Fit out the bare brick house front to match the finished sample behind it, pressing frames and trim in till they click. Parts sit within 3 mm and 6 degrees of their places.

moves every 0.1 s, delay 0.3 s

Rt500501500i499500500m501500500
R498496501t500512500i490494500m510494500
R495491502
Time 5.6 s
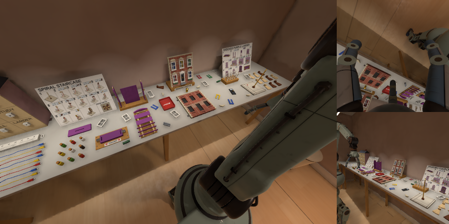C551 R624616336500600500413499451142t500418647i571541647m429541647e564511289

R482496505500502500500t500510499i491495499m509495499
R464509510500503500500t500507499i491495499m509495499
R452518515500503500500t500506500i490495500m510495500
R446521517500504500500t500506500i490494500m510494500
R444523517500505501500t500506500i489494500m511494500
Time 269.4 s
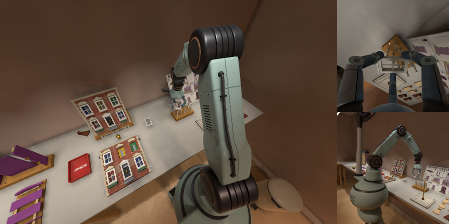C551 R513649389501600501565499576055t500469647i527515646m462522647e529530326

R453511463500488501500
R454512461500488501500
R456512460499488501500
R457513459499488501500
R457515459500488500500
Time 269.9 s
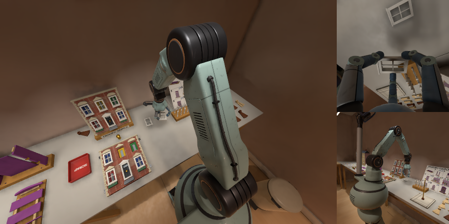C551 R487654369501600501546499589055t500469647i527515646m462522647e517527318

R457515460500489500500
R457515459499489501500
R458515459499488501500
R458515459500488500500
R460514462500489501500
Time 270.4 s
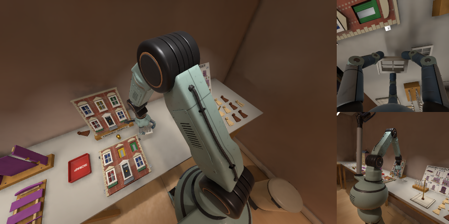C551 R463662346501600501525499597055t500469647i527515646m462522647e502530311

R466513467499491501500
R479514479499494501500
R491515491
R498509498
R500503500500500500500
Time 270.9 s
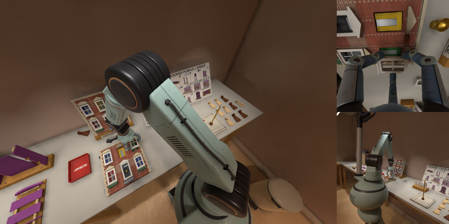C551 R442670326501600501505499600055t500469647i527515646m462522647e487536303

hold
hold
R502503500499499500500
R503506500498499500500
R502508500
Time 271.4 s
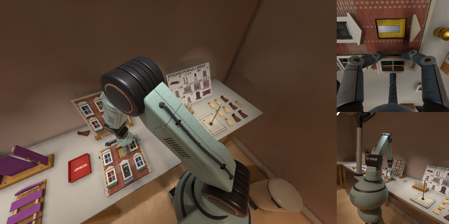C551 R441673325501600501504499600055t500469647i527515646m462522647e484539303

R500509500
R500507499
R500504499
R500502500
hold
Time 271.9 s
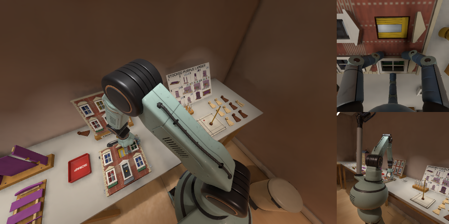C551 R441677325501600499503501600055t500469647i527515646m462522647e483541304

Rt500499500i501502502m501499500
Rt500498500i502503502m502499500
hold
R500501500500500499500t500501500i500501500m502499500
R500502500t500501500i500500499m500500499
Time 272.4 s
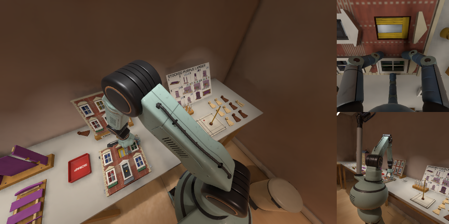C551 R441678325501600499503501600056t500468647i528515646m461522647e482541304

R500501500t500498500i502502499m498501500
R500500500t500495500i505503500m496502500
R500498500t500479499i518511500m486508500
R500494501i520512500m490506500
R501487503t500488500i513508500m496503500
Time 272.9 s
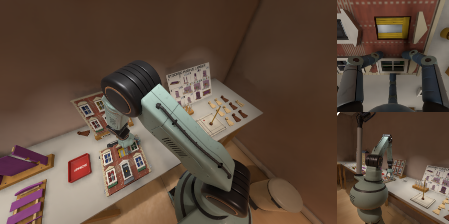C551 R441678325502600499503501600059t500467647i529516646m460523646e482541304

R504482509t500498500i503502500m504498500
R510483527500501501500m506497500
R516488545500502501500
R518491555500503500500
R520493558500503500500m501499500
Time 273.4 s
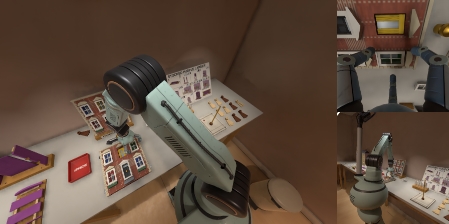C551 R443672328501600499503501600090t500448646i546526646m452528647e485538304

R520494558501502500500
R520495557501502500500
R519499554501503500500
R517503548
R511509531501501500500
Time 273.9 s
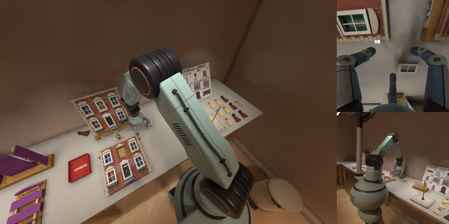C551 R453667359500600499508501600087t500449646i545525646m456526647e494539317

R504513513
R500509503
hold
R500500500
hold
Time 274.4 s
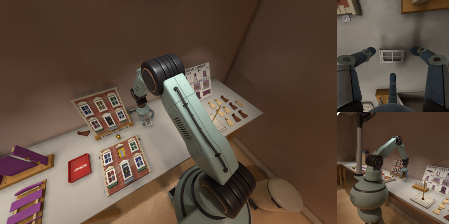C551 R459671376500600499511501599087t500449646i545525646m456526647e498547327

R500502500
R500507499
R500513498
R500519498
R500521498
R500516500
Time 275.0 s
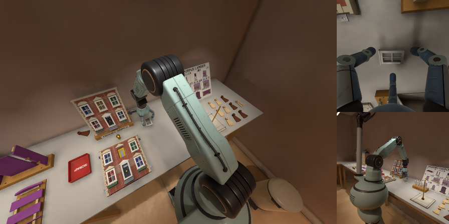C551 R459672376500600500511500599087t500449646i545525646m456526647e498548328

R500510500
hold
R500501500
hold
hold
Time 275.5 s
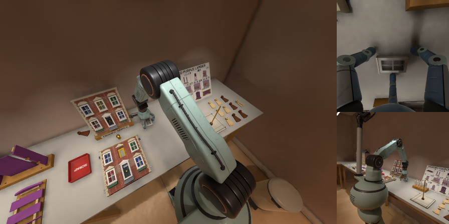C551 R459681375500600500511500599087t500449646i545525646m456526647e496553330

Rt500519500i485492500m507496500
hold
Ri486492500
hold
Rt500502500i496498500m502499500
Rt500503500i495498499m504498499
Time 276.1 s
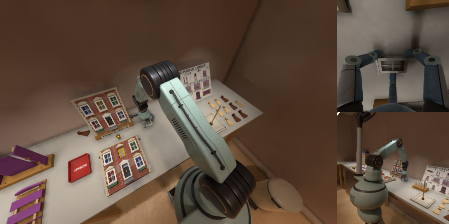C551 R459681375500600500511500599063t500465647i533519647m461523647e495554330

Rt500504500i494497499m505497499
Rt500504500i493497499m507496499
Ri493498499m508495499
Rt500502500i494500500m509494499
Rt500501499i496502499m510494498
hold
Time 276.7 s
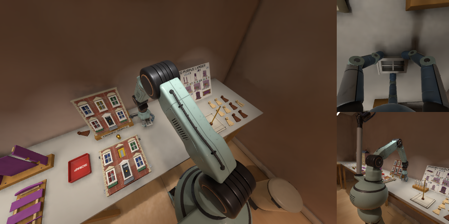C551 R459681375500600500511500599055t500469647i526514647m461522647e495554330

R500499500
R500493500
R499486498
R497476487
R495471474
R491476460500499500500
R489485450500498500500
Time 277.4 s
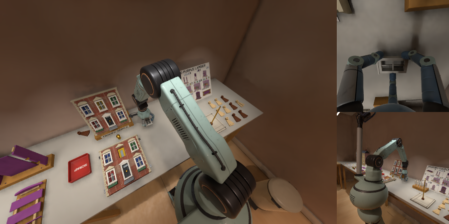C551 R459678375500600500511500599055t500468647i527515646m462522647e496551329

R487490446
R486492445499499500500
R482494447499498500500
R477495449499498501500
R470496452499498501500
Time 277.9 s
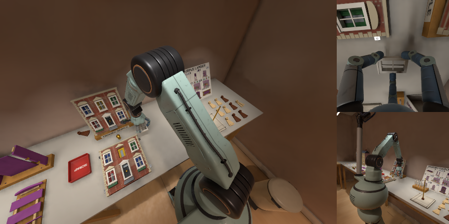C551 R454667353500600501509499600055t500468647i527515646m462522647e495537315

R463497457
R458500465499498500500
R457503473
R464511480
R474518486500499501500
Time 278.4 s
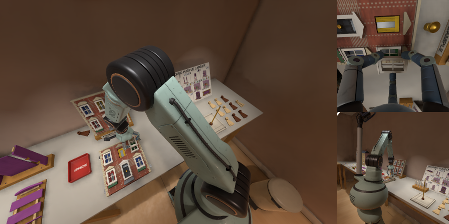C551 R439665325499600501506499600055t500468647i527515646m462522647e488534301

R486519493
R496515498
R500508500
R500503500
hold
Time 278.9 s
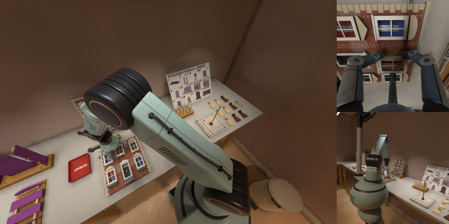C551 R423671315499600501504499600055t500468647i527515646m462522646e477542296

hold
R502502500499499500500
R503504499499499499500
R503507499
R501509500500499500500
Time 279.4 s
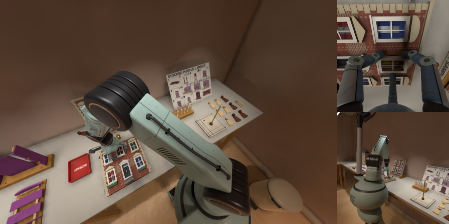C551 R423673315498600501504499600055t500468647i527515646m462522646e476544297

R500507500
R500504500
R500503500
hold
R500501500
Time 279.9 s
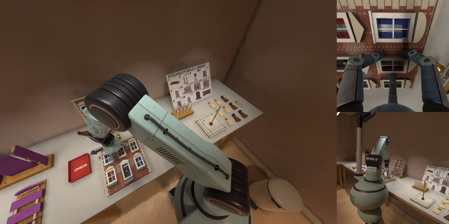C551 R424677315499600500502500600055t500468647i527515646m462522646e475546297

Rt500499500i502502500m501500500
Ri503503500m502500500
Ri503505501m503499501
R500501500i501503501m503499501
Ri499500500m501500500
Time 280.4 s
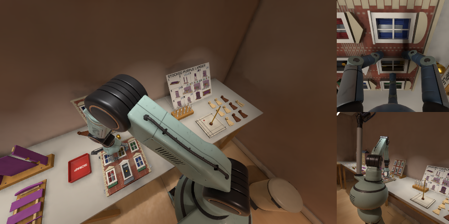C551 R424678315499600500502500600056t500468647i528515646m461522646e474546297

R500502500t500499500i499498499m499501499
Rt500497500i501499499m497502499
R500500500t500495500i503501500m495503500
R500498500t500481500i516510500m486508501
R500495500t500482499i514509500m486508500
R500493500t500488500i510507500m494503500
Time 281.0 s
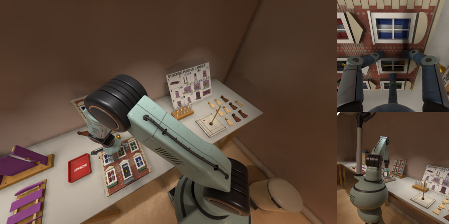C551 R424678315499600500502500600059t500466647i530516646m461523646e474546297

R500493500t500498500m503498500
R500494500m508495500
R500495500
hold
hold
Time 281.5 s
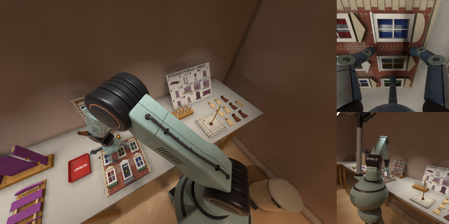C551 R423675315499600500502500600091t500448647i543525647m449529646e476545297

hold
Rt500512500i490494500m510494500
R501499500m511494500
R501499501t500512500i490494500m511494500
R501499501t500512500i489494500m510494500
R502499501500501499500t500511500i490494500m510494500
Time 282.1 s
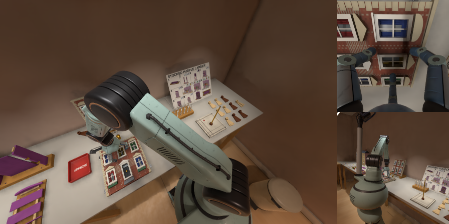C551 R424674315499600500502500600081t500452647i542524647m457524647e476544297

R502498501t500509498i489494497m511494497
Rt500503500i496498500m503498500
R501499500t500508498i490494497m509495497
R502499501t500517494i480488491m519489492
Rt500498501i502501501m499501501
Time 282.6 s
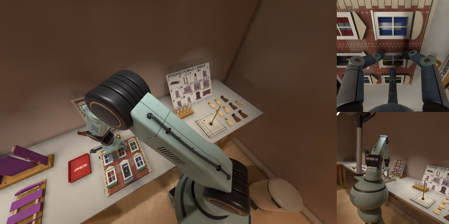C551 R424673315500600500503500600043t500471646i526515646m474515646e477543297

R501499500
R501499500
R500499500t500496501m495503502
hold
hold
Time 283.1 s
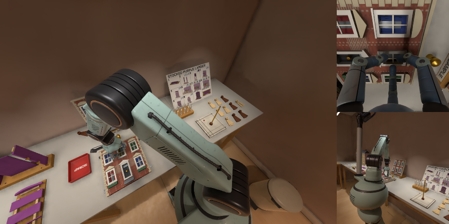C551 R425672316500600500503500600035t500474646i521512646m479513646e477542297

hold
R500506500
R500513500
R500514500
R500512500
R501511500
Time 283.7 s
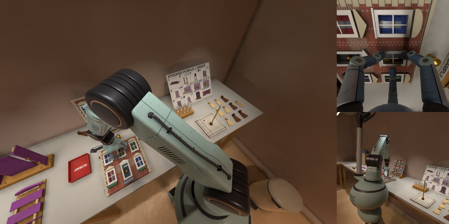C551 R425673316500600500503500600041t500472647i525514647m476514647e477543297

R501509500
R500499500
R497489498t500502500i497499500m502499500
R480488489t500501500i499500500m500500501
R462494479t500499500
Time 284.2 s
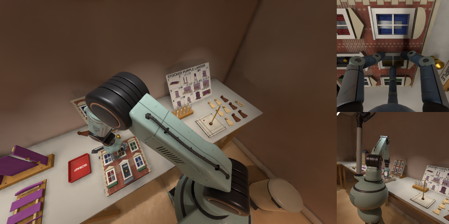C551 R425676316500600500503500600041t500471646i525514646m475514646e475545298

R458500478t500499500i501500500m499500500
R465502482
R481506490i501500500
R495511497
R500513500
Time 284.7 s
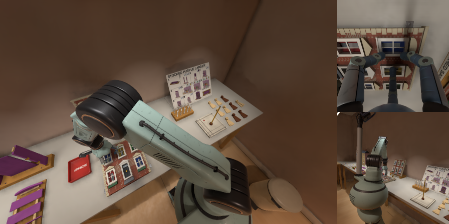C551 R412672309500600500503500600040t500472647i524514647m476514647e471548293

R500512500
R500511500
R500509500m500501501
R500499500t500502499i497498499m503499499
R502489498t500507498i491495497m509495497
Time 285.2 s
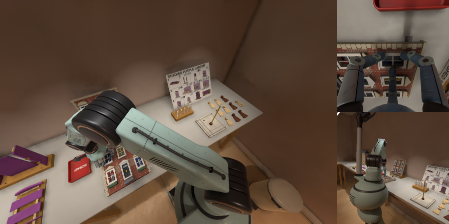C551 R406676306500600500503500600040t500472646i524514646m475514646e467553291

R508488487t500512496i485491494m514492494
R515493473t500498501i503502501m497502501
R521499461m493504503
R523500457t500492503i510506504m491505504
R521499460
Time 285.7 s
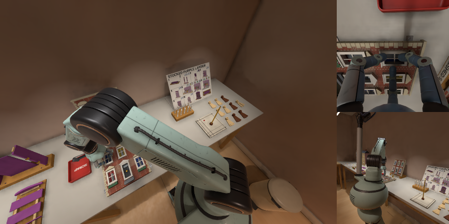C551 R409673303500600500503500600025t500478644i517510643m483510643e470549290

R518500467
R510507482
R503512494
R500514500
R500512501
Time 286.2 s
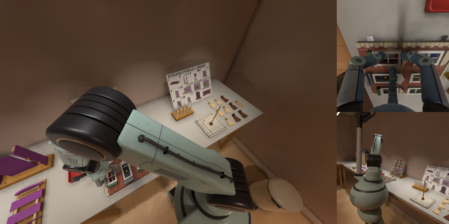C551 R419672283500600500503500600040t500472647i524514647m476514646e473541279

R500510500
R500508500m500501501
R500499500
R504489502i501500501
R522488510
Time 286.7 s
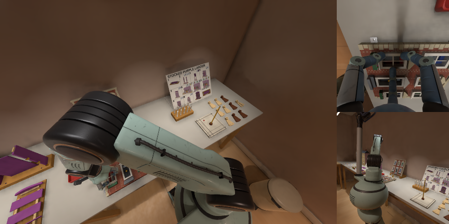C551 R420676281499600500503500600040t500472646i524514646m476514646e470543279

R541493517
R544499517
R536501514500501499500
R520506508
R507512502
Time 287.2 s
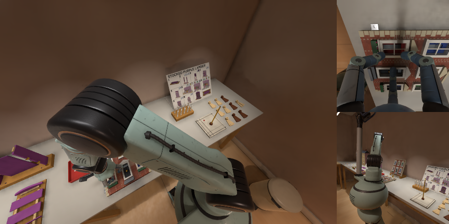C551 R429672285499600500503500600041t500472647i525514647m476515647e477536281

R501514500
R499512500
hold
R499508500m500500501
R499499500
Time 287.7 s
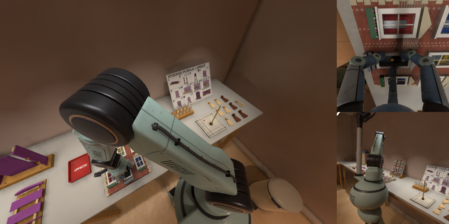C551 R440676289500600500504500600041t500472647i525514646m475514646e479535284

R503489502
R519488514i499500500
R536494526i499500500
R538499527
R531501522
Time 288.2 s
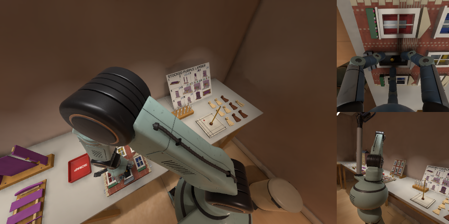C551 R440674289500600500504500600041t500472647i525514647m475514647e481534284

R517506512
R505512504
R501514500
R500512500
Ri501500500
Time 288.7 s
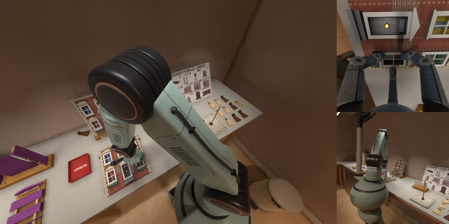C551 R456673300500600499504501600041t500472647i524514647m475514647e487530292

R500508499
R500499500
R499489502t500502500i497498500m503498500
R492488514t500499500i500500501m500499500
R485494528t500499500
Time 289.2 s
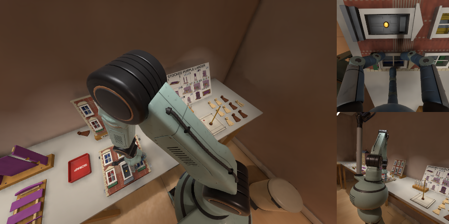C551 R456676301500600500504500600041t500472646i524514646m475514646e486532293

R479499538t500499500i501501500m499501500
R476500543
R478500540
R483501532
R490506519
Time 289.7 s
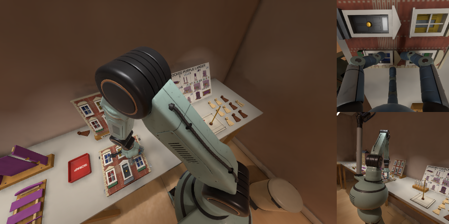C551 R451672311500600499504501600040t500471647i524514647m476514646e488532297

R497512505
R500514500
R500512500
R501510500
R501508500t500503500i497498500m503498500
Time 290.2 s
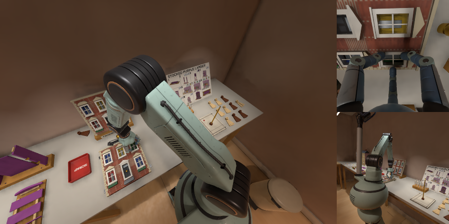C551 R443675325501600499504501600041t500472646i524514646m476514646e485539304

R501499499t500508498i490494497m510494497
R501489499t500514495i483490493m517490493
R500487500t500497501i503502501m497501501
hold
hold
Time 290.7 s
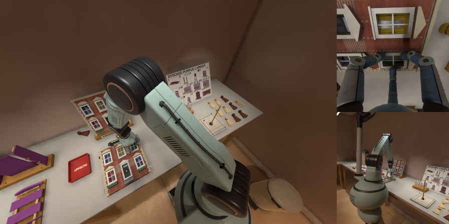C551 R443675325500600499504501600035t500474646i522513645m478513645e484539304

Rt500497501m495503502
R499500502500497500500t500506500i496497501m504498501
R496500511500482500500t500512500i490494500m510495500
R494500520500468500500t500512500i490494500m511494500
R493500521500466500500t500508497i490494496m510494496
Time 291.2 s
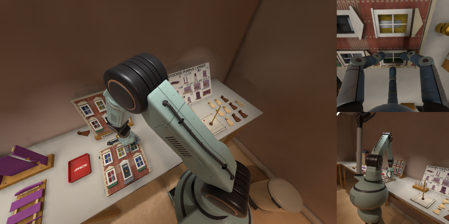C551 R443672325500600500504500600040t500472647i524514646m476513646e486537303

R494500517500472500500t500503500i497498500m503498500
R497500510500484500500t500509496i489493494m511494494
Rt500500502i501501502m499501502
Rt500506497i491495495m509495495
Rt500495502i505503503m495503503
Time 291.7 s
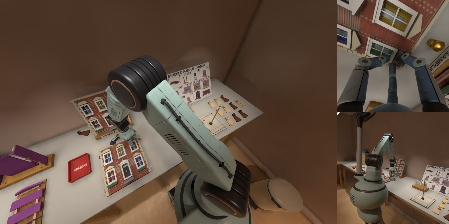C551 R441672334501600499457501590013t500485645i512507645m488507645e485540307

R500501500
R500506500
R500512500
R500513500
R500511500
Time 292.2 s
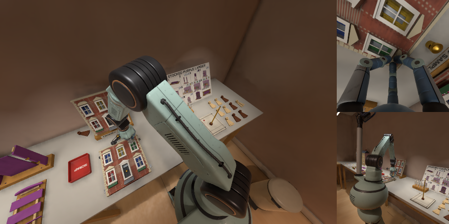C551 R440672335500600499453501588009t500486646i511506645m489506645e485541308

R501511499i501502501
R501508499
R501498499i501503502m499502502
R497489497m499503502
R479488488m499501501
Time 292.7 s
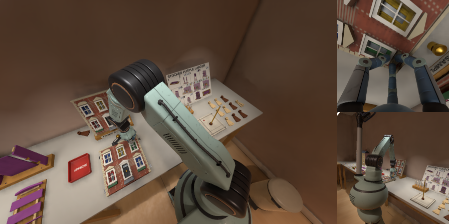C551 R440676335500600500453500588013t500484646i513506645m487506645e483543309

R462495479i499500500
R459500478i499499500m500499500
R466501482
R481506490
R494511497
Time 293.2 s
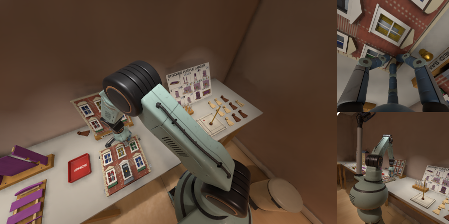C551 R431672330500600500453501588016t500484646i514509647m486508647e481543305

R500512500
R500511500
R501512499
R501509499i501502501m501502501
R501499499
